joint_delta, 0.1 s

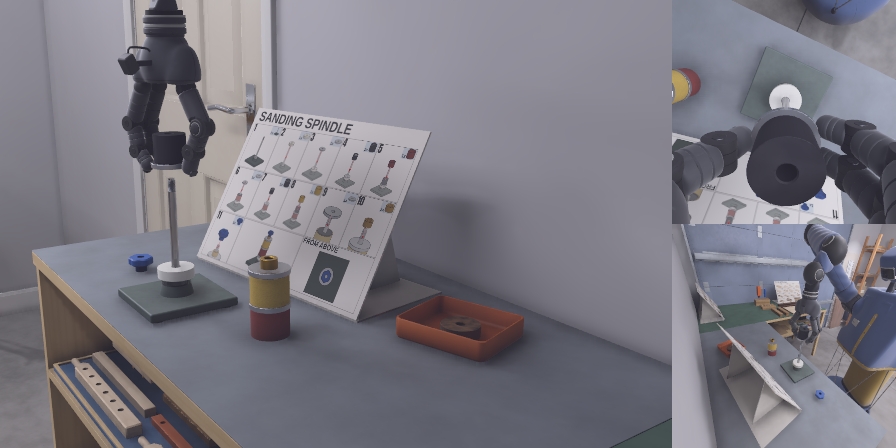R joints 136 7 -108 104 -66 41 57, 617 148 226, 0 0 -100, -66 75 0, 50, tips 0 -37 176, 15 36 178, -15 35 178. Torso joints 464. Base. Camera 592 -1005 425, 22 94 -26, 97 -23 1

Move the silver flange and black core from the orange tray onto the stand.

R495500500504502494504485t500510498i500492499m500492499 B500500500
